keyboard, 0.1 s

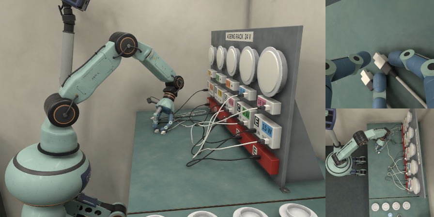R -40 430 1129, -37 74 -56, 41 67 62, 26, tips 0 -21 147, 18 10 147, -18 10 147. Base. Camera 1252, -1 29 96, 100 4 0

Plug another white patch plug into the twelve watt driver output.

> f1 x1
